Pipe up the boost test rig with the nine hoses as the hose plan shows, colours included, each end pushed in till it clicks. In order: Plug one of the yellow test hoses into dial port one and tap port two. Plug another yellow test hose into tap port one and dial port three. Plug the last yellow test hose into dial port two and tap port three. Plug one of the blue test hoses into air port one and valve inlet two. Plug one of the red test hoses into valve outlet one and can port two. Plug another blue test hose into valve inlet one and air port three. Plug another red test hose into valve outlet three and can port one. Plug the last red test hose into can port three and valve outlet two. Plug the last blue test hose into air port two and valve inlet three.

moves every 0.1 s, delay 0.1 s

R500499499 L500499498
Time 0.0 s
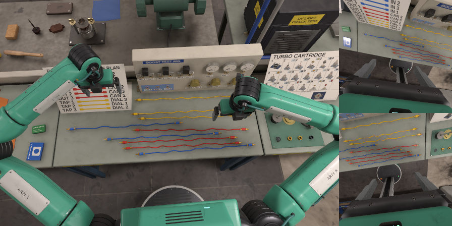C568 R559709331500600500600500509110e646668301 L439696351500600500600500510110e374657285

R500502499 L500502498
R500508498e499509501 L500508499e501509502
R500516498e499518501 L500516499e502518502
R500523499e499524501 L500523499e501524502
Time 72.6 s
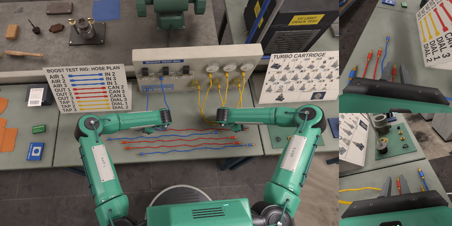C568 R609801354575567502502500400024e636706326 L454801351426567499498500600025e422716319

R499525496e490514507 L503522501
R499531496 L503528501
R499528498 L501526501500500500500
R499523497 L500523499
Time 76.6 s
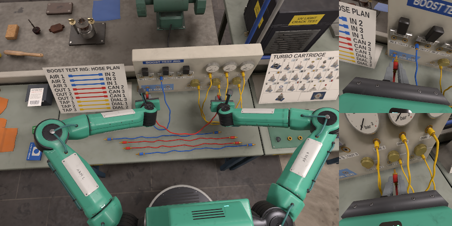C568 R566780387499566575600499501014e645697320 L474761381492566575599499513014e403683303

R489541529501497501500 L506509530500504500500
R491536527500498501500 L505508527
R495524522500499500500 L503506521
R497513517 L501503517501501500500
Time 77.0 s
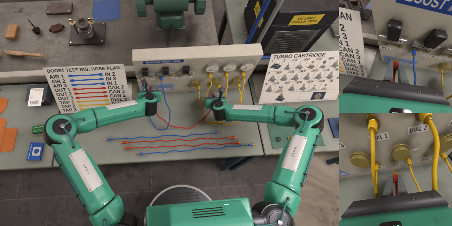C568 R561797399495566575600500506014e636708326 L477766394495566575600499508014e408687308

R498505516 L500502516
R499503515 L499502515
R500501510 L499501509
hold
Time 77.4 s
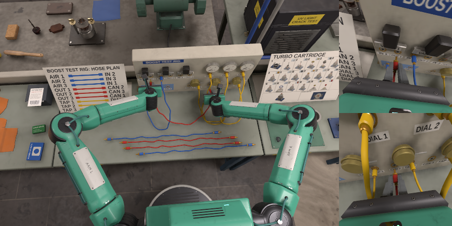C568 R560800406496566575600499506014e632711328 L477767401496566575600499507014e411689310

R500498499
hold
L500499499
hold
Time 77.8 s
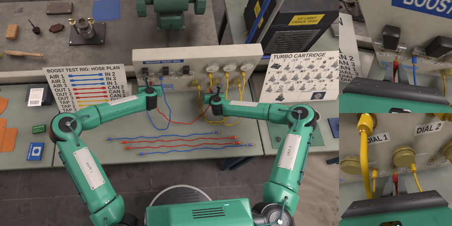C568 R560800406496566575600499506014e632711329 L477767401496566575600499507014e411689311

R500500499
R501500498
hold
hold
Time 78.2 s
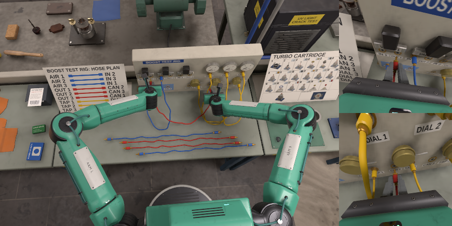C568 R560800406496566575600499506014e632711329 L477767401496566575600499507014e412689311

hold
R500498502500499500500 L501499503
R501498506501498500500 L501499508499501500500
R501498508 L501499509
R500499507 L500499507
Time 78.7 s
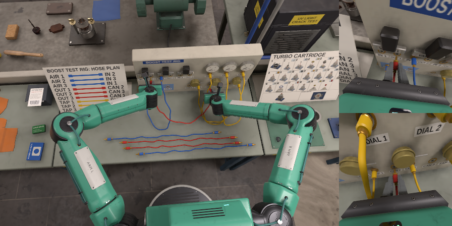C568 R561800408494565575600499508014e632712329 L477767404496567575600499506014e413689312

R499498507 L500499506
R499499506e492499504 L500499506
R500498507500500500500 L499499506
R500498508 L499499507
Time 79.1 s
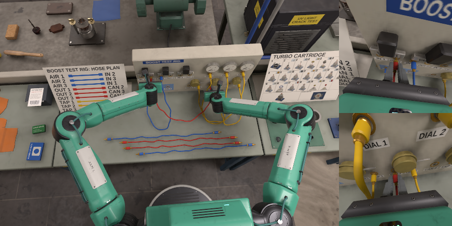C568 R560800410494566575600499508014e630711329 L477767406496567574600499506014e414689312

L499499507
hold
hold
R500499507 L499499507
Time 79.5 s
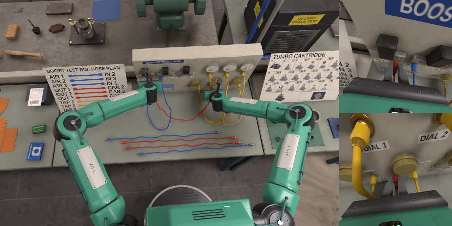C568 R560800412494566575600499508014e629711330 L477767407496567574600499506014e415690313

R500498510 L499498511
R499498512500500500500 L499498513
R499498514500500500500 L499498515501500500500
R499499513502500501500 L499499513502500500500
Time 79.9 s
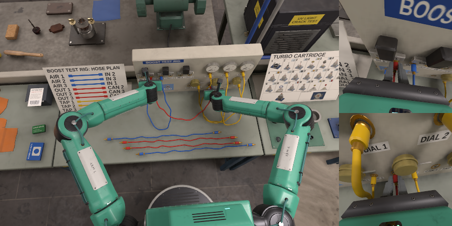C568 R560800412494567574600499508014e628711330 L477767408496568573600499506014e416690314

R500499509504500501500 L499498510505500500500
R500499505 L499498506504500500500
R500499500502500500500 L500498501
R501499498501500500500 L500498499
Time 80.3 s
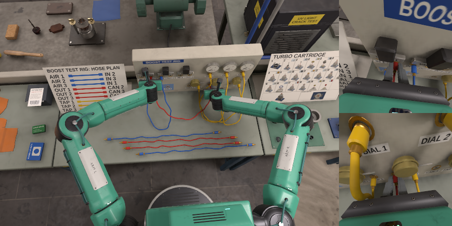C568 R560800413494566575600500508014e628711330 L477767409496567574600499506014e416690314

R501498496 L500498497
hold
L500498497500500500500
hold
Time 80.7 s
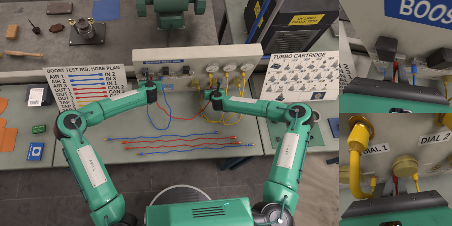C568 R560800413494565575600500508014e630711330 L477767409496566575600499506014e415690313

hold
R500498498 L500498499
R500498500500500500510 L500498500500500500510
R500498500500500500506 L500498500500500500506
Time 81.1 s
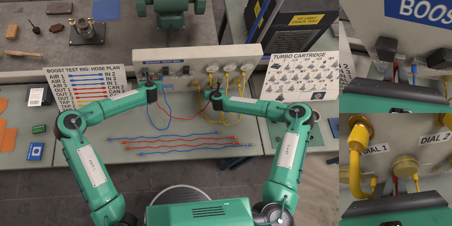C568 R560800413494565575600500508024e630711330 L477767409496567575600499506017e415690313

L500498500
hold
hold
hold
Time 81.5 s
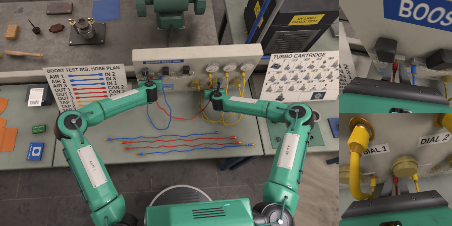C568 R560800413494565575600500508020e630711330 L477767409496567574600499506020e415690313

hold
hold
hold
L500499498
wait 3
R501490488 L500490487e497492495
R502480477500500500504e511485494 L500481476500500500504e492485490
